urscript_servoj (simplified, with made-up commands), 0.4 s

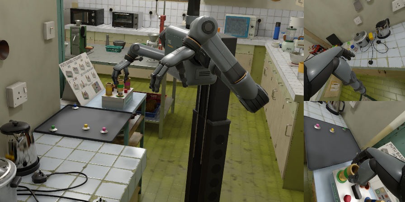R joints -49 23 46 135 70 -71 -29, 234 -513 178, 0 0 -100, 100 8 0, 33, tips 16 21 123, 26 70 125, 6 70 125, -14 42 56. L joints -13 63 55 131 81 -102 16, 381 471 457, 0 0 -100, -100 0 0, 96, tips 17 13 122, 29 -106 123, 6 -107 125, -18 -107 121. Torso joints 799. Base. Camera 879 1476 791, -38 -87 -33, -92 38 5
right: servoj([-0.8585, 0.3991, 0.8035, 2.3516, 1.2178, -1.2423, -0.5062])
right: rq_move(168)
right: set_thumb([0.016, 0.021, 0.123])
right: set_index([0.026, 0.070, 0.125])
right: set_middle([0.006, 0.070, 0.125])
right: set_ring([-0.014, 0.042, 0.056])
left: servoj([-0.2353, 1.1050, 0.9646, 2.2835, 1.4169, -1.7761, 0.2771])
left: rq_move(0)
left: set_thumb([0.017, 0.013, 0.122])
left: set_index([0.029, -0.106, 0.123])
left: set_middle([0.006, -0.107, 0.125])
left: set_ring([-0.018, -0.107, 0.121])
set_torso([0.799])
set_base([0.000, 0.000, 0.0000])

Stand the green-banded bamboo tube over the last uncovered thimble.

right: servoj([-0.8624, 0.3810, 0.7840, 2.3557, 1.1905, -1.2179, -0.5232])
right: rq_move(208)
right: set_thumb([0.018, 0.040, 0.119])
right: set_index([0.025, 0.061, 0.123])
right: set_middle([0.006, 0.060, 0.122])
right: set_ring([-0.013, 0.043, 0.056])
